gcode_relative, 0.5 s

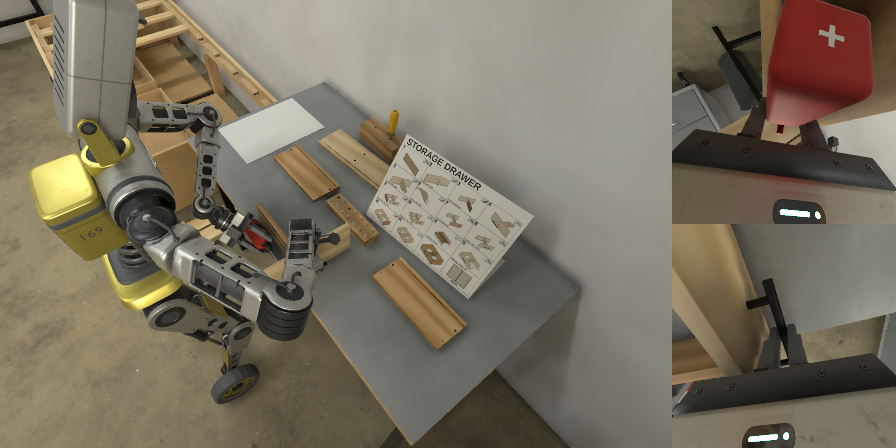R 328 -287 56, 0 0 -100, -2 -100 0, 11. L 276 -123 48, 49 -71 -51, 73 2 68, 42. Base. Camera 91 -765 1001, 34 49 -80, 82 -58 0

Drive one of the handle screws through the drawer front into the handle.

T1 G91 G1 X0.0 Y0.0 Z0.0 A0.0 B0.0 C0.0 S0.0
T2 G91 G1 X0.0 Y0.0 Z0.0 A0.0 B0.0 C0.0 S1.2
